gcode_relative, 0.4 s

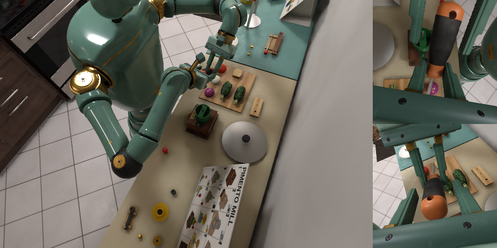R 399 26 304, 21 79 -57, 97 -26 0, 58. L 408 64 279, -15 -56 -81, -97 25 1, 26. Base. Camera 576 -478 940, -22 38 -90, 91 41 -5

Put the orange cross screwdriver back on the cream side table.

T1 G91 G1 X-2.9 Y-11.1 Z8.5 A0.0 B0.0 C0.0 S60.3
T2 G91 G1 X0.0 Y0.0 Z0.0 A0.0 B0.0 C0.0 S0.2
